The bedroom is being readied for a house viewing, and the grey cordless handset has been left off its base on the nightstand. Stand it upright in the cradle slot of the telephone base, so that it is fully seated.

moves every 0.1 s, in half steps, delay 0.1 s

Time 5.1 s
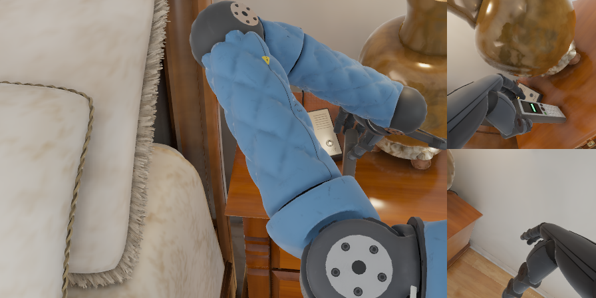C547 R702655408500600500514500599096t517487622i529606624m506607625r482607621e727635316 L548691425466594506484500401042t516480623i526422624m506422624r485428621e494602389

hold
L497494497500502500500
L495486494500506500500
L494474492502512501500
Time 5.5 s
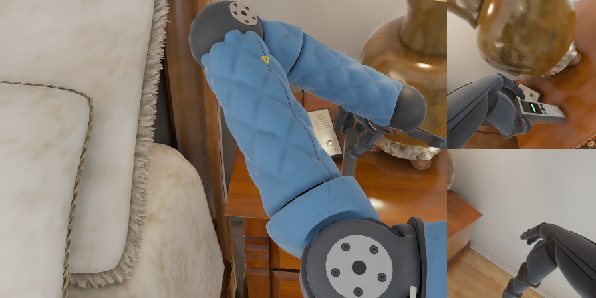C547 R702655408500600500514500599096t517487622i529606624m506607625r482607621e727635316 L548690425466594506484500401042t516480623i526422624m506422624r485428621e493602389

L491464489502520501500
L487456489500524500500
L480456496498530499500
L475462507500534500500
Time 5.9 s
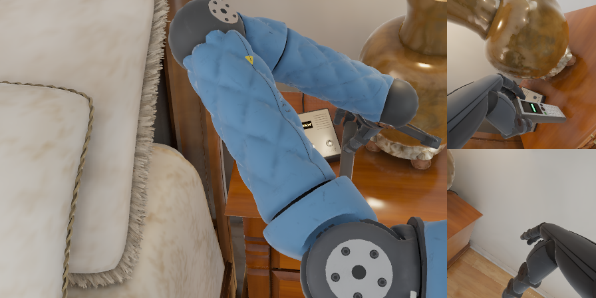C547 R702655408500600500514500599096t517487622i529606624m506607625r482607621e727635316 L546683423467594511471501404042t516480623i526422624m506422624r485428621e487598384

L468476521500536500500
L465486531500536500500t504476494e445516462
L464490535500536500500
L464490535500536500500
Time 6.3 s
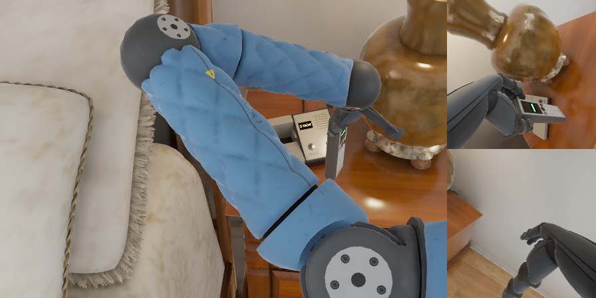C547 R702655408500600500514500599096t517487622i529606624m506607625r482607621e727635316 L540678428471594519446500416042t517480623i526422624m506422624r485428621e473597374

L464488535500536500500
L464490535500536500500
L466490533500536500500
L469490530500534500500
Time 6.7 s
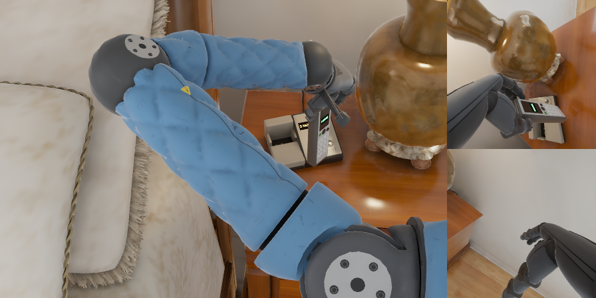C547 R702655408500600500514500599096t517487622i529606624m506607625r482607621e727635316 L532676436478594526425500434042t517480623i526422624m506422624r485428621e467598368

L472490529502530501500e514478502
L473490527502526501500e507494504
L476490524502524501500e492526506
L473492525500526500500
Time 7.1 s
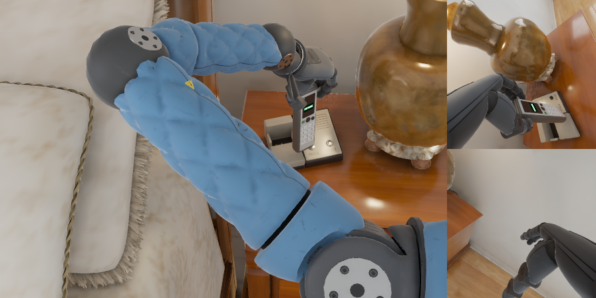C547 R702655408500600500514500599096t517487622i529606624m506607625r482607621e727635316 L526675444484594531412500453042t517480623i526422624m506422624r485428621e467594366

L470494528500532500500
L471498531500530500500
L475504532502524501500
L485510529502516501500
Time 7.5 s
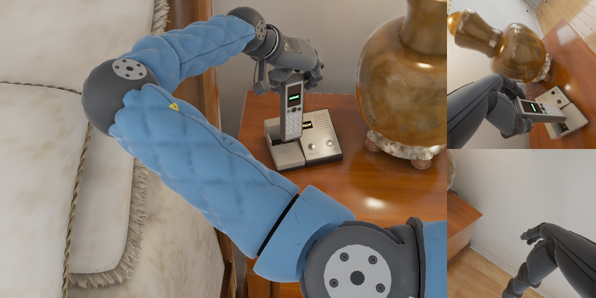C547 R702655408500600500514500599096t517487622i529606624m506607625r482607621e727635316 L520674451491594533404500473042t517480623i526422624m506422624r485428621e463606368

L491516522
L496510511
hold
L501496498
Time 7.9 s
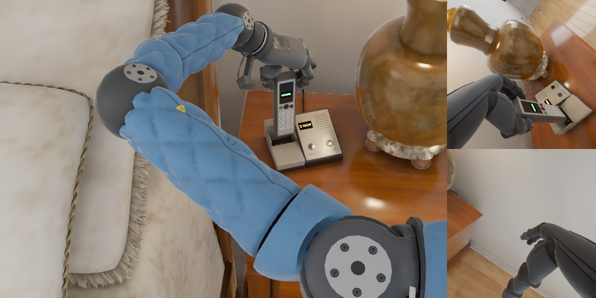C547 R702655408500600500514500599096t517487622i529606624m506607625r482607621e727635316 L518678456494594534402501480042t517480623i526422624m506422624r485428621e465611371

hold
hold
hold
L499498497
L494500498502500501500
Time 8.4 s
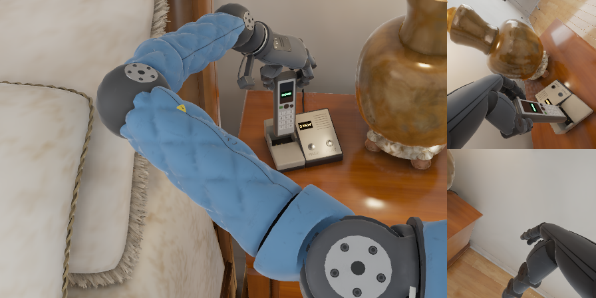C547 R702655408500600500514500599096t517487622i529606624m506607625r482607621e727635316 L518678456493594534402500480042t517480623i526422624m506422624r485428621e465611371

L491502501504502501500
L494502500504502501500
L496504499
L499506497
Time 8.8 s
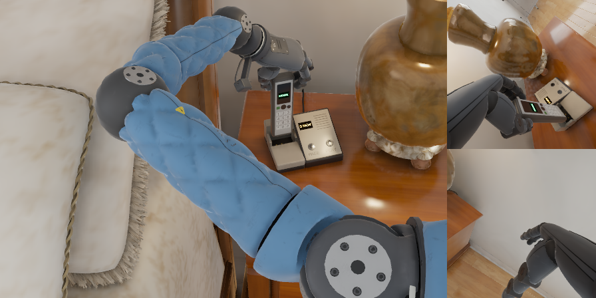C547 R702655408500600500514500599096t517487622i529606624m506607625r482607621e727635316 L516679457493593536402500481042t517480623i526422624m506422624r485428621e465612371

L501506498
L501506498
L501506498
L499506497
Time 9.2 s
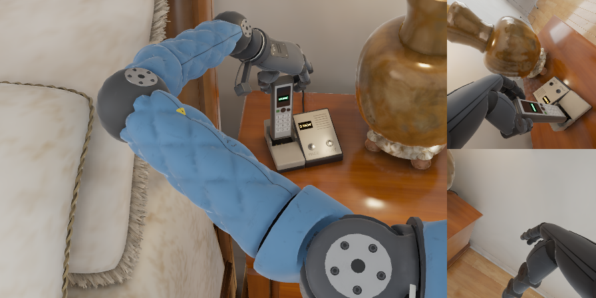C547 R702655408500600500514500599096t517487622i529606624m506607625r482607621e727635316 L516681457493593536402500481042t517480623i526422624m506422624r485428621e465612371

L499504497
L499504497
L501506498
L501508496
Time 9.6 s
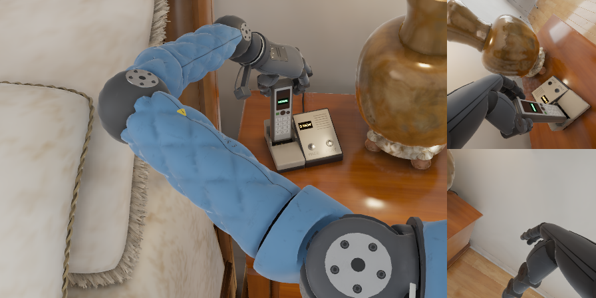C547 R702655408500600500514500599096t517487622i529606624m506607625r482607621e727635316 L516683457493593536402500481042t517480623i526422624m506422624r485428621e465613372

L501506496
L501506498
L501506498
L501506498
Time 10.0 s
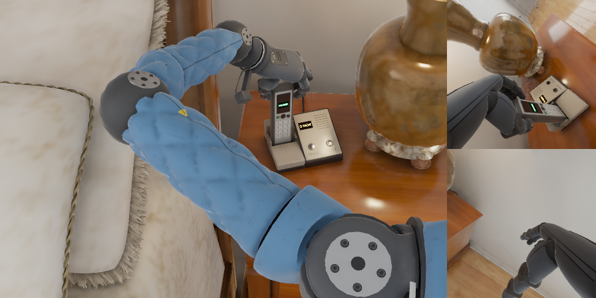C547 R702655408500600500514500599096t517487622i529606624m506607625r482607621e727635316 L516686457493593536402500481042t517480623i526422624m506422624r485428621e465614372

L501506498
L501506498e508500509
L499506496e508498509
L499504497e508500509
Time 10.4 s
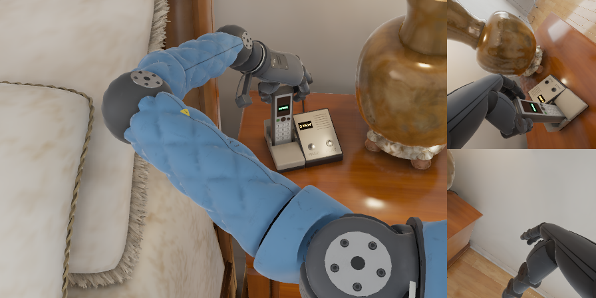C547 R702655408500600500514500599096t517487622i529606624m506607625r482607621e727635316 L516688457493593536402500481042t517480623i526422624m506422624r485428621e466615373

Le508500509
hold
hold
hold
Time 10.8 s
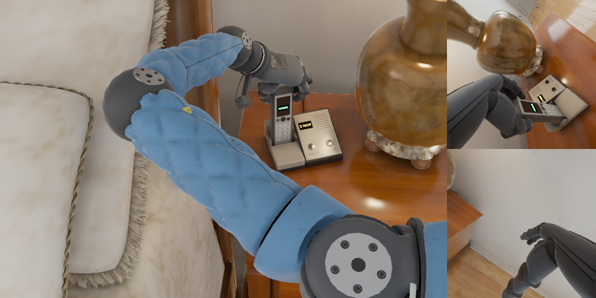C547 R702655408500600500514500599096t517487622i529606624m506607625r482607621e727635316 L516688457493593537402500481042t517480623i526422624m506422624r485428621e466614373

L499496497500500500500
hold
L501498498
hold
Lt502482497i499511499m500507499
Lt501495500i500503500m500502500
Lt500501500i500499500m500499500r500499500
Lt500501500i500499500m500499500r500498500
Lt500501500i500498500m500498500r500497500
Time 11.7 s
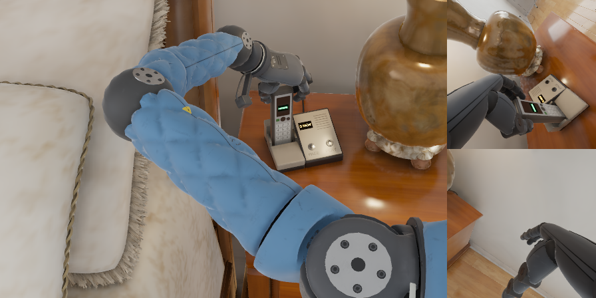C547 R702655408500600500514500599096t517487622i529606624m506607625r482607621e727635316 L517688457493593537402500481045t517482624i526421625m506421624r485428621e466614373

Lt500502500i500498500m500497500r500497500
Lt500503500i500496500m500496500r500496500
Li500497500m500498500
Lt500504500i500499500m500501500r500495500
Li500502500r500495500
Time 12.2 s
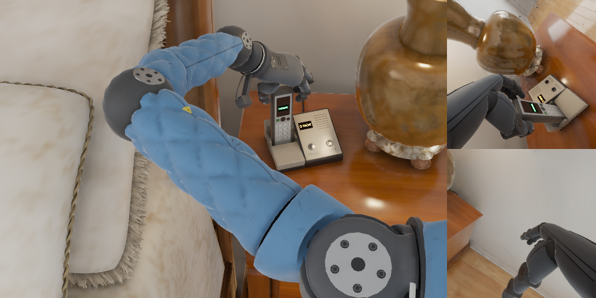C547 R702655408500600500514500599096t517487622i529606624m506607625r482607621e727635316 L517688457493593536402500481051t517485624i527417625m506417624r485423621e466614373

L499494496t500505500i500499500m500498500r499494500
L501486492i500498500
L502474486r500497500
L504458480t500504500i500496500m500496500r500496500
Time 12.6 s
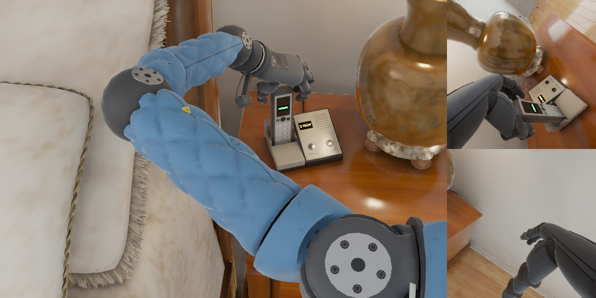C547 R702655408500600500514500599096t517487622i529606624m506607625r482607621e727635316 L517687457493593536402500481057t517490624i527417625m506417624r484417621e466613372

L505446472t500503500i500497500m500497500r500497500
L508438456t500505500i500495500m500495500r500495500
L510438442t500503500i500498500m500498500r500498500
L511444438t500506500i501495500m500494500r499494500
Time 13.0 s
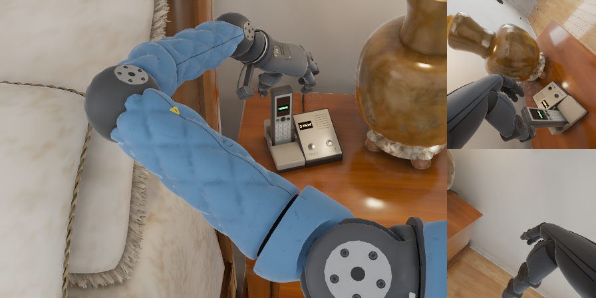C547 R702655408500600500514500599096t517487622i529606624m506607625r482607621e727635316 L518676450493593537402500481065t517494624i527413625m506413624r484412621e462607366

L511454445t500503500i500497500m500497500r500497500
L510464455t500506500i501494500m500494500r499494500
L507474464
L502486480
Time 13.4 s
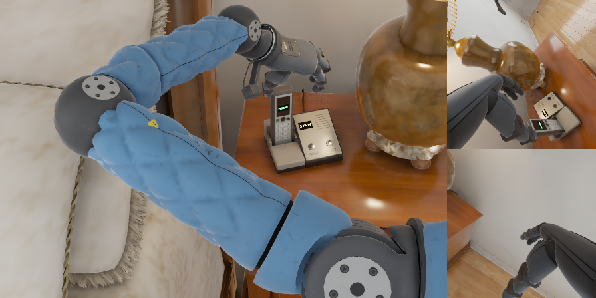C547 R702655408500600500514500599096t517487622i529606624m506607625r482607621e727635316 L520666439493593537402500481075t517499624i528408625m506407624r483407621e457604357

hold
L501498498
hold
hold
